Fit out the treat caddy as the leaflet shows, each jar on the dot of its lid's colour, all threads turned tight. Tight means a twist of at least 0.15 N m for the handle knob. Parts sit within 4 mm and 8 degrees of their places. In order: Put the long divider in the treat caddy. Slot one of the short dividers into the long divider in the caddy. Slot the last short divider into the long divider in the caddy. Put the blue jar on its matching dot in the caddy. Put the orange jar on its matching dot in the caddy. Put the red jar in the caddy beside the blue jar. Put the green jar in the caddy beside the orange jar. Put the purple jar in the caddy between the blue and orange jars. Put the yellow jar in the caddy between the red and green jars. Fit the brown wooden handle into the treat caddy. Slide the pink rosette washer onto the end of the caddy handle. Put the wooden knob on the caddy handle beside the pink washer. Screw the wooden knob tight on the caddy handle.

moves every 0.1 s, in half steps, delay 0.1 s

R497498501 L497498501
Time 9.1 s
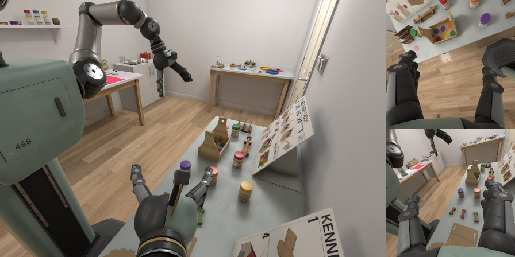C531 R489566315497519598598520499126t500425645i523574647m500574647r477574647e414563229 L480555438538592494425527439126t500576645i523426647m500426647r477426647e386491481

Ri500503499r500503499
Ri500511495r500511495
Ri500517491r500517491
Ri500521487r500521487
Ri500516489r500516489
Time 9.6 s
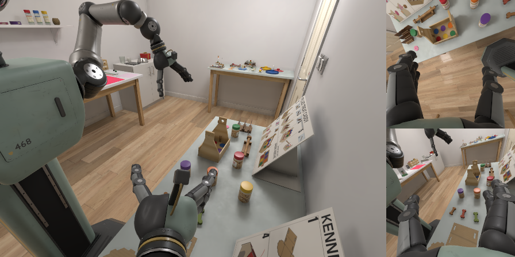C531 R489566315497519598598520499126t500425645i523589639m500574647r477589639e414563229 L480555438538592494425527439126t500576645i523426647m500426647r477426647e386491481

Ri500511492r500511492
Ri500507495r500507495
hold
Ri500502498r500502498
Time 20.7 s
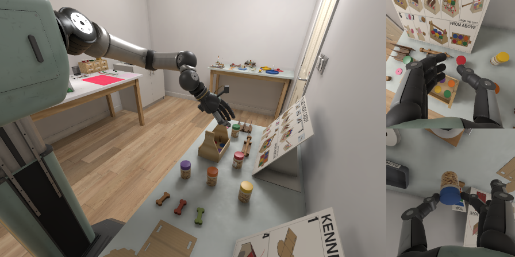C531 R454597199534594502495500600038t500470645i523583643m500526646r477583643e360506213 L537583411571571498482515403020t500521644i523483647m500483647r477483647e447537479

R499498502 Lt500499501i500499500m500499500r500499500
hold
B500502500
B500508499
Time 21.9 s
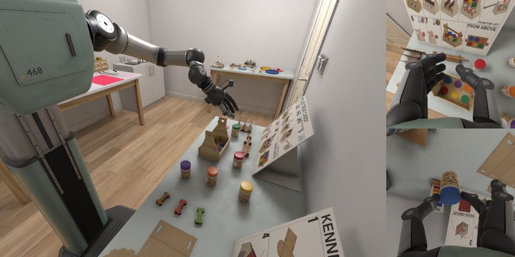C531 R455597224534594501499500600038t500470645i523583643m500526646r477583643e362506239 L546583433571571495478515404019t500519645i523482647m500482647r477482647e458537502

B497566488
B497567488
B497569487
B497569486
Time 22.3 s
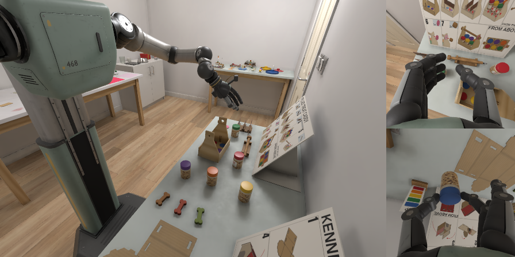C531 R457596249534594499502500600038t500470645i523583643m500526646r477583643e364506266 L557583454570571492474515405019t500519645i523482647m500482647r477482647e470537526

B497568487
B498566488
B498565488
B497562488
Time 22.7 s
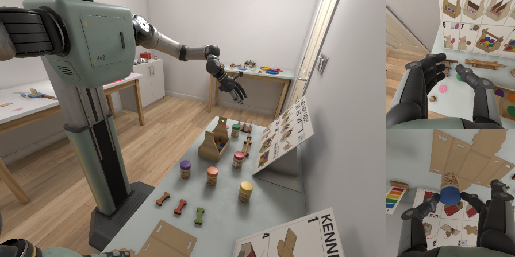C531 R461596274534594498506500600038t500470645i523583643m500526646r477583643e368506296 L568583476570571490470515406019t500519645i523482647m500482647r477482647e485537550

B497556489
B498550490
B498545491
B498538493
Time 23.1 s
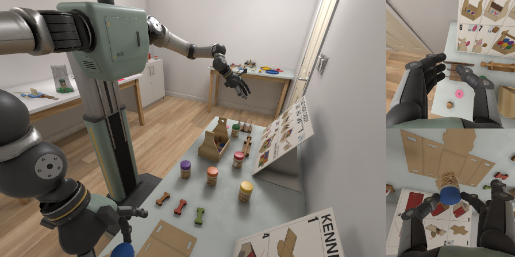C531 R464596295534594496510500600038t500470645i523583643m500526646r477583643e373506320 L578583493570571487467515407019t500519645i523482647m500482647r477482647e498537571

B499531494
B499523496
B499515497
B500507499
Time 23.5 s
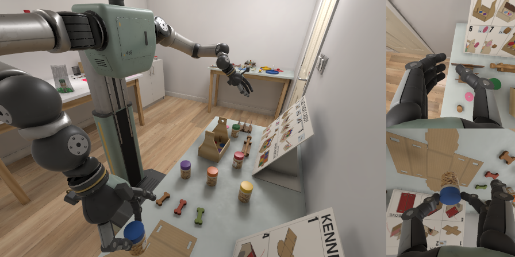C531 R466596306534594496511500599038t500470645i523583643m500526646r477583643e376506335 L584584502569571486466515407019t500519645i523482647m500482647r477482647e506537583

hold
hold
hold
hold
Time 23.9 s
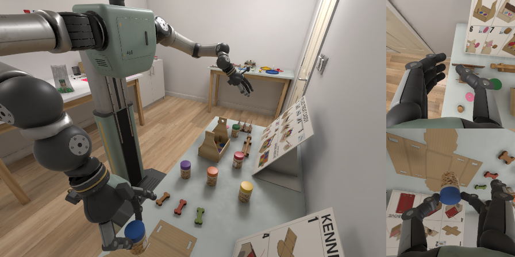C531 R466597306534594496511500599038t500470645i523583643m500526646r477583643e376506336 L584583501569571486466515407019t500519645i523482647m500482647r477482647e506537583

hold
hold
hold
hold
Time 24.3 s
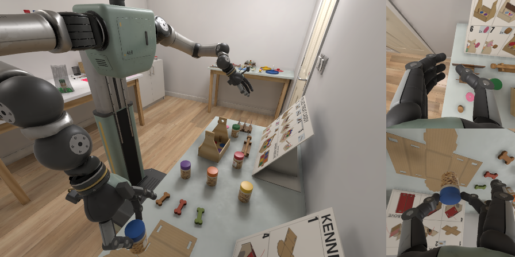C531 R466596306534594496511500599038t500470645i523583643m500526646r477583643e376506336 L584583502569571486466515407019t500519645i523482647m500482647r477482647e506537583

L504522486495486497500
L511548471488468493500
L517572457484446492500
L518578448483430494500
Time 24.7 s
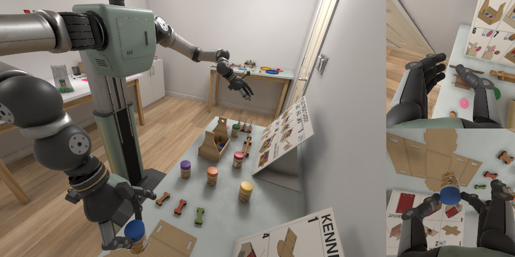C531 R466596306534594496511500599038t500470645i523583643m500526646r477583643e376506336 L586593497574568498489509401019t500519645i523482647m500482647r477482647e508548574

L514566447485428502500
L508548456485432509500
L504540463481434519500
L504536467478436529500
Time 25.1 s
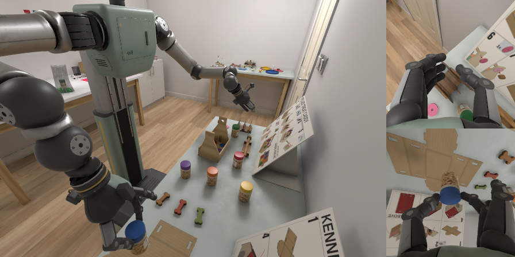C531 R466597306534594496511500599038t500470645i523583643m500526646r477583643e376506336 L589605488565573523534499406019t500519645i523482647m500482647r477482647e507566549

L504538470474438538500
L505536473468440544500
L503534476465442546500
L502532478464446548500
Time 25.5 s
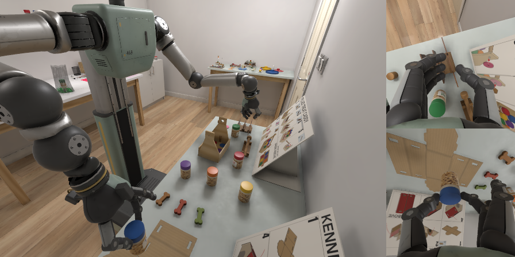C531 R466597306534594496511500599038t500470645i523583643m500526646r477583643e376506336 L590613481526593526574498432019t500519645i523482647m500482647r477482647e505571518

L500528481465452542500
L498520487472464530500
L496512495481478519500
hold
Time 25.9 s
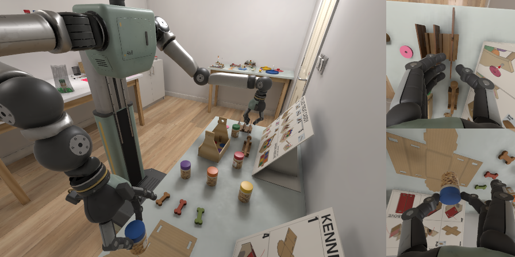C531 R466597306534594496511500599038t500470645i523583643m500526646r477583643e376506336 L589620477492599506590510458019t500519645i523482647m500482647r477482647e512562506

L499498502
hold
hold
hold
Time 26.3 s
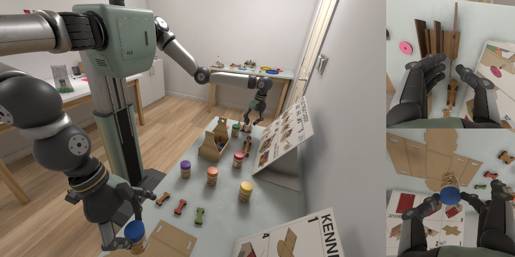C531 R466597306534594496511500599038t500470645i523583643m500526646r477583643e376506336 L589620476490599504591511460019t500519645i523482647m500482647r477482647e513560505

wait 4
L498498503
L497498505
hold
hold
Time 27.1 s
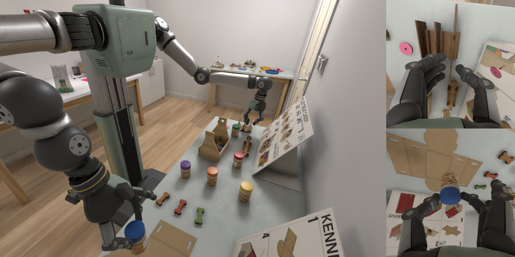C531 R466597306534594496511500599038t500470645i523583643m500526646r477583643e376506336 L589620477490599504591510460019t500519645i523482647m500482647r477482647e513561505

hold
L497510505t500497500i500503500m500503500r500503500
L498522508t500495500i500505500m500505500r500505500
L499526509500498500500
L499524506t500495500i500505500m500505500r500505500
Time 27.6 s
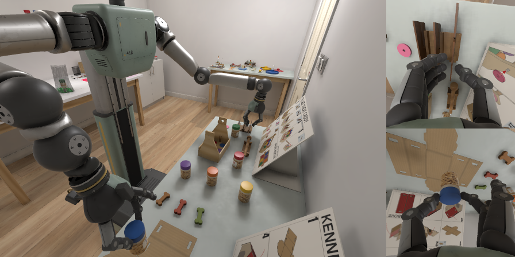C531 R466597306534594496511500599038t500470645i523583643m500526646r477583643e376506336 L589623477490599504591511460014t500517645i523485647m500485647r477485647e513561506

L497520505t500495500i500505500m500505500r500505500
L495514504t500495500i500505500m500505500r500505500
L498506503t500495500i500505500m500505500r500505500
Lt500495500i500505500m500505500r500505500
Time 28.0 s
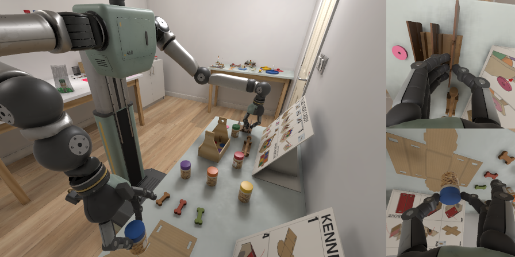C531 R466597306534594496511500599038t500470645i523583643m500526646r477583643e376506336 L589627478490599504591511460002t500511645i523491647m500491647r477491647e514561508

Lt500498499i500501499m500501499r500501499
Lt500487493i500506497m500506497r500506497
Lt500476486i500512494m500512494r500512494
Lt500472481i500516492m500515492r500515492
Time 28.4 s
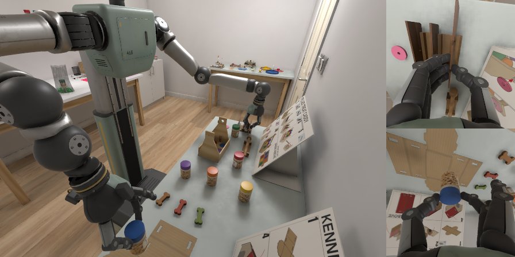C531 R466597306534594496511500599038t500470645i523583643m500526646r477583643e376506336 L589627478491599504591510460000t500509644i523493646m500493646r477493646e514561508

L496498502t500473482m500515492
Li500516492m500516492r500516492
Lt500474483
L499490502
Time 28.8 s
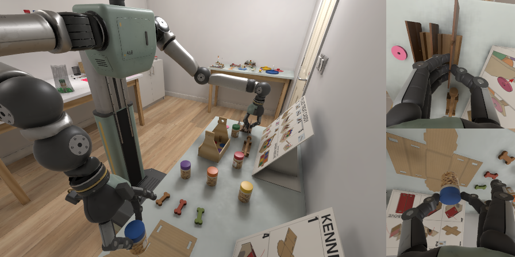C531 R466597306534594496511500599038t500470645i523583643m500526646r477583643e376506336 L589627478491599504591510460000t500507643i523493646m500493646r477493646e513561508

L496478500498502499500
L487450487500500493500
L475430473502498485500
L457428448507494469500e439544462
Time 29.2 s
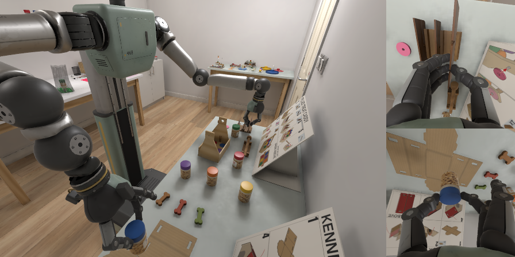C531 R466597306534594496511500599038t500470645i523583643m500526646r477583643e376506336 L586618474496600505592505461000t500507643i523493646m500493646r477493646e508566503

L441440428511488455500
L434452413517486449500
L435464406520486449500
L446484408517488449500
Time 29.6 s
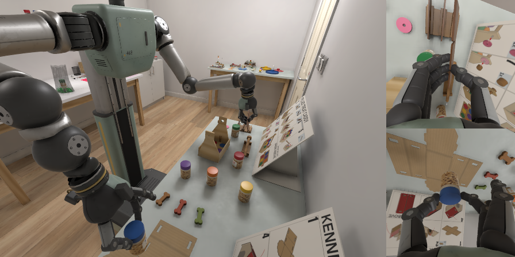C531 R466597306534594496511500599038t500470645i523583643m500526646r477583643e376506336 L574606456531593518592475468000t500507643i523493646m500493646r477493646e496575503

L458500411513492452500
L468514417506502456500
L476524424499512460500
L481532435490526466500
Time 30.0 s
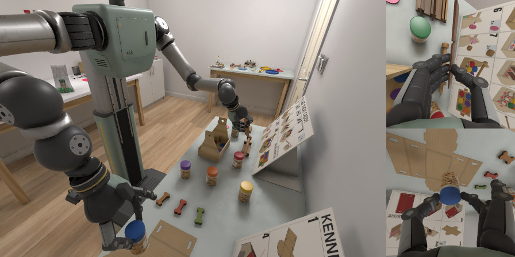C531 R466597306534594496511500599038t500470645i523583643m500526646r477583643e376506336 L567608439558578523580451467000t500507643i523493646m500493646r477493646e503571507

L490536444486538473500
L498536454488548481500
L507532462491562488500e575414546
L514518473493572496500e570408562
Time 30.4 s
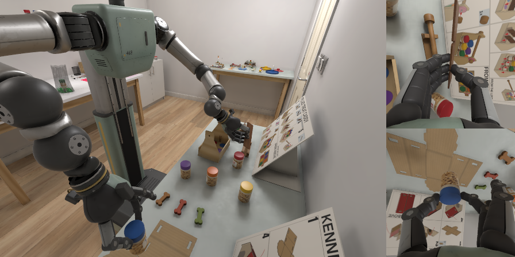C531 R466597306534594496511500599038t500470645i523583643m500526646r477583643e376506336 L566615426575566497556433451000t500507643i523493646m500493646r477493646e516559512

L518498485496580502500e562402571
L516478493496580510500
L507460500491574518500
L491446506484560530500
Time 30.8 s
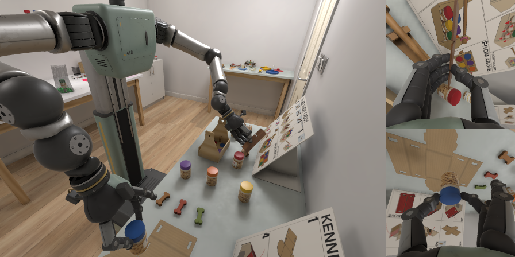C531 R466597306534594496511500599038t500470645i523583643m500526646r477583643e376506336 L568613421555568451520432430000t500507643i523493646m500493646r477493646e531535531

L469440516476544546500
L450440521474526562500
L437440518477508573500
L434448511484492579500
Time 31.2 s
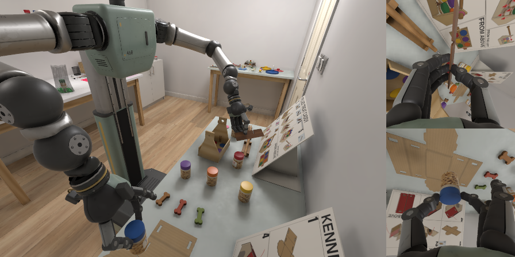C531 R466597306534594496511500599038t500470645i523583643m500526646r477583643e376506336 L557602425513571431536432437000t500507643i523493646m500493646r477493646e531529546

L440458503495480581500
L447466498506474579500
L452474494512474576500e508496467
L456482492520470575500
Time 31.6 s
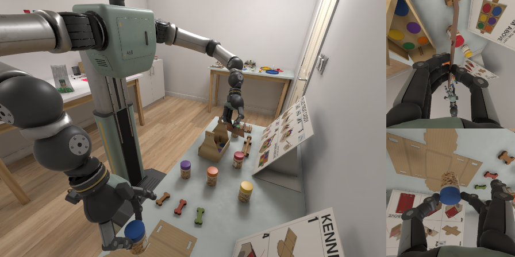C531 R466597306534594496511500599038t500470645i523583643m500526646r477583643e376506336 L544595425482571432578468446000t500507643i523493646m500493646r477493646e531528544

L463490491529468572500
L466500494539468563500
L472508497548466555500
L477516503558462540500e510476415
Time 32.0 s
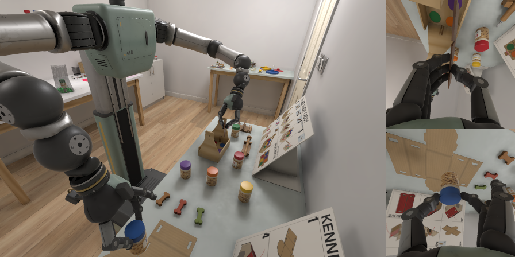C531 R466597306534594496511500599038t500470645i523583643m500526646r477583643e376506336 L537595423464574443592518464000t500507643i523493646m500493646r477493646e533528534

L481524507565460524500e508466406
L484536511569464502500e499470398
L484550514568468481500t500474484i500517491e495456389
L487552513559478466500e489442392
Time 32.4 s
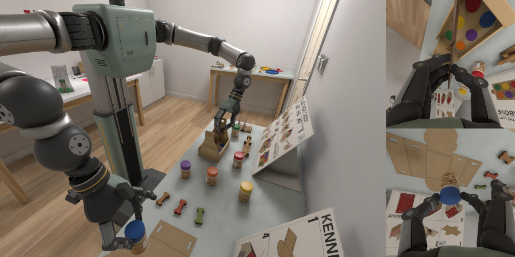C531 R466597306534594496511500599038t500470645i523583643m500526646r477583643e376506336 L533603425466590473593537506000t500507643i523493646m500493646r477493646e534523516

L489540507542488462500e483448405
L491526504525494471500e482468433
L495512504509498485500e491488464
hold
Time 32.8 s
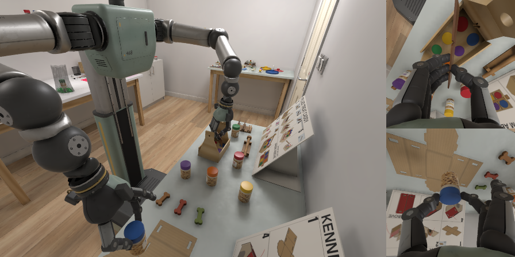C531 R466597306534594496511500599038t500470645i523583643m500526646r477583643e376506336 L532612426490599498597511521000t500508643i523493646m500493646r477493646e531513497

hold
hold
hold
hold
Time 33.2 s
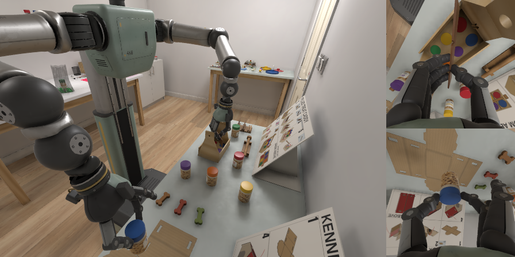C531 R466596306534594496511500599038t500470645i523583643m500526646r477583643e376506336 L532612427490599497597510521000t500508643i523493646m500493646r477493646e531512497

hold
L498498503
hold
hold
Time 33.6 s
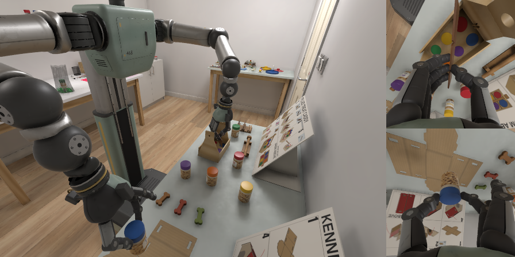C531 R466597306534594496511500599038t500470645i523583643m500526646r477583643e376506336 L532612427490599497597510521000t500508643i523493646m500493646r477493646e531512497

L495502501501514503500
L492504502501528503500
L490506501501538503500
Rt500507499m500488497 L487508502501546503500
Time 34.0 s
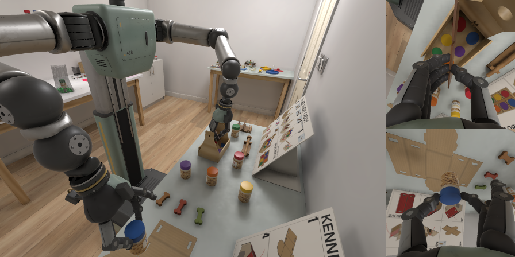C531 R466597306534594496511500599038t500470645i523583643m500526646r477583643e376506336 L531613427488599499599512507000t500508643i523493646m500493646r477493646e530512495

L486508501500546504500
L486508501501546505500
L487508502502548504500
L487508502501544503500
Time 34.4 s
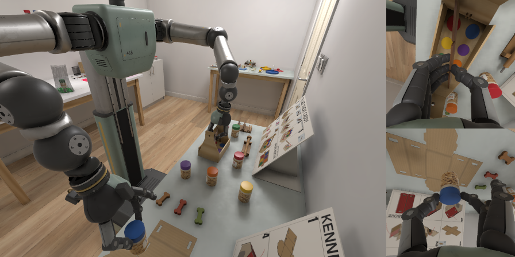C531 R466597306534594496511500599038t500470645i523583643m500526646r477583643e376506336 L528615426486599505595515472000t500508643i523493646m500493646r477493646e528511490

Rt500507499m500490497 L492506502501534503500
L493502503501520503500
Rt500506499i500500499r500500499 L496500502499510502500
Ri500501499m500491498r500501499
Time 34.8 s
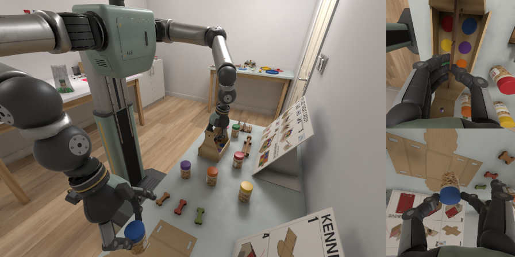C531 R466597306534594496511500599038t500470645i523583644m500526646r477583644e376506336 L526616426485599508586517452000t500508643i523493646m500493646r477493646e526511486

Ri500501499m500492498r500501499
Rt500505499 L498498503
hold
Ri500501499r500501499 Lt500475485
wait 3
L496500502
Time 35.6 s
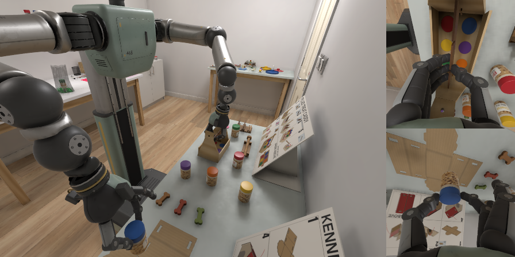C531 R466597306534594496511500599039t500470645i523584642m500526646r477584642e376506336 L526616426485599508586517451000t500508644i523493646m500493646r477493646e526511486

L496502502
hold
L499504502
L499508502
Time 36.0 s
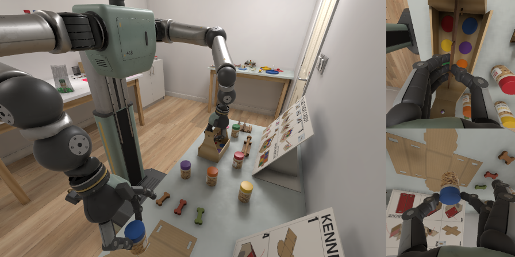C531 R466597306534594496511500599039t500470645i523584642m500526646r477584642e376506336 L526617426485599508586517451000t500508644i523493646m500493646r477493646e526511485

L498510503501502498500
L498510503
L500510504498500499500
L501508503
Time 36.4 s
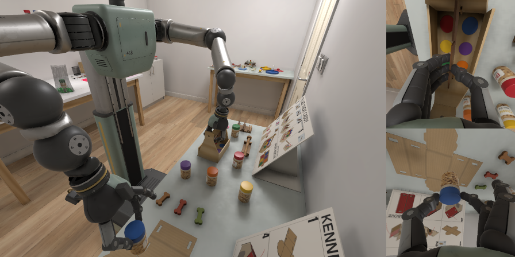C531 R466597306534594496511500599039t500470645i523584642m500526646r477584642e376506336 L526620426486599509585516451000t500508644i523493646m500493646r477493646e526512484

L501508503
L498510503
L498510503
L498510503
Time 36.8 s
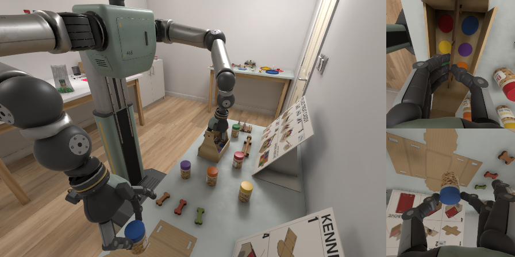C531 R466597306534594496511500599039t500470645i523584642m500526646r477584642e376506336 L526622426486599508586516451000t500508644i523493646m500493646r477493646e525514485

L498510503
L499508502
L499508502
L498510503
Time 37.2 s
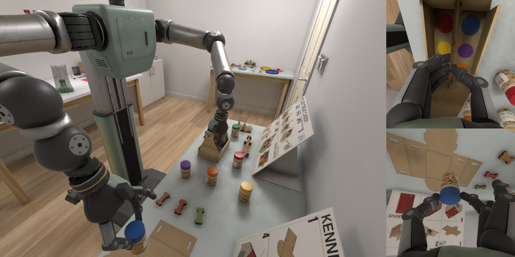C531 R466597306534594496511500599039t500470645i523584642m500526646r477584642e376506336 L526625426486599508586516451000t500508644i523493646m500493646r477493646e525516484

L498510503
L498510503
L498510503
L500510504
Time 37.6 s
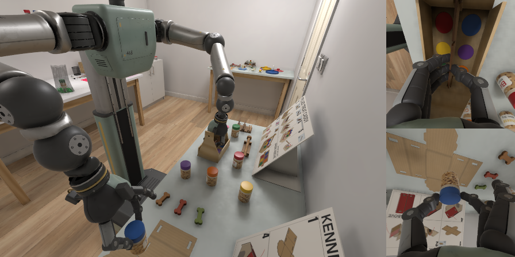C531 R466597306534594496511500599039t500470645i523584642m500526646r477584642e376506336 L526627426486599508586516451000t500508644i523493646m500493646r477493646e524517484

L501508503
L501506503
L498506503
L498498503
